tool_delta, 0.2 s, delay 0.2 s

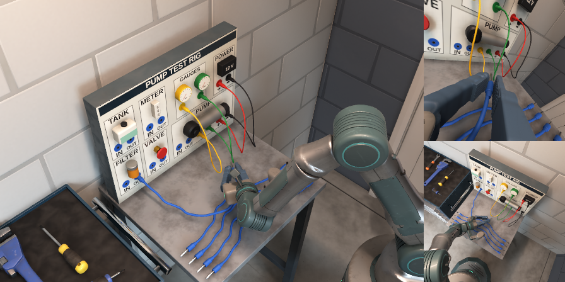R 72 1062 925, -16 32 93, 97 -11 20, 12. Base. Camera 2057, 0 71 70, 100 0 0

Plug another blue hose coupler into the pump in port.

R509420497542503487488 B500500500
